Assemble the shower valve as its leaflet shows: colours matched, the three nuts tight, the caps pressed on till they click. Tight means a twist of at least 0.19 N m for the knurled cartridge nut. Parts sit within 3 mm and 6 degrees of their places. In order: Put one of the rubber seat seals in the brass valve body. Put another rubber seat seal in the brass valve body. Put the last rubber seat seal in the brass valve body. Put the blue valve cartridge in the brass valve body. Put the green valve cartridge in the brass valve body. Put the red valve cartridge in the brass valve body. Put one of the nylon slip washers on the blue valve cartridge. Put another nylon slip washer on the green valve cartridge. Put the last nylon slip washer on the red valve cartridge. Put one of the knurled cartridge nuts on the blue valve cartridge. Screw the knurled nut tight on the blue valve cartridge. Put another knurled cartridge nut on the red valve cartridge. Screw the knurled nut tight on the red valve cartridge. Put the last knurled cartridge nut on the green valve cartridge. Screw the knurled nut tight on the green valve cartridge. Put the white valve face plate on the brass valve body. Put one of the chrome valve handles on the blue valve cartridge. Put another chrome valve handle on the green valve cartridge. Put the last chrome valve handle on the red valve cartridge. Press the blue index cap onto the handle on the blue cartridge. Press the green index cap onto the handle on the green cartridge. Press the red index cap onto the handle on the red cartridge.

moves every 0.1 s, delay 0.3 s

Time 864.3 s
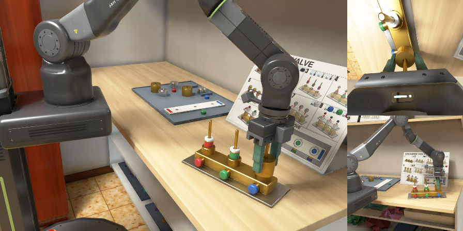C523 R557600409500600500595500530048e503474445

R498499504500555500500
R498499504500555500500
R499499504500556500500
R499499504500556500500
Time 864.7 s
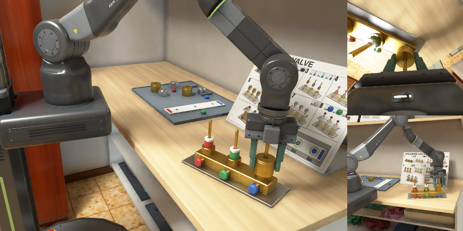C523 R556600409500600500586500450048e503474445

R500499503500554500500
R500499503500548500500
R500499503500539500514
R500499503500523500508
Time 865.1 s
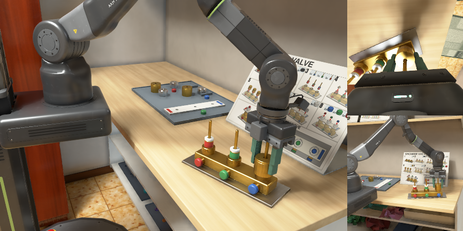C523 R556600409500600500531500405048e502474445

hold
hold
hold
hold
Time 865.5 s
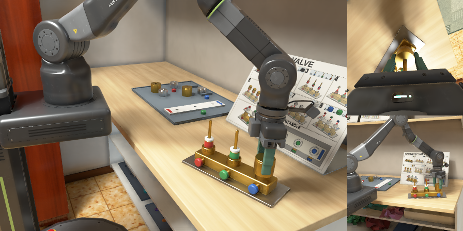C523 R556600410500600500494500400048e502474445

R499499500500496500500
R499499500500477500500
R499499500500457500500
R498499500500448500500
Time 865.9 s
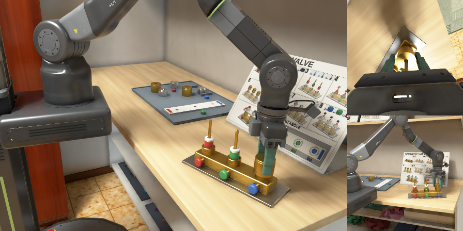C523 R557600410500600500501500400056e503474445

R498499500500446500500
R499499501500445499500
R499499501500445499500
R499499500500446500500
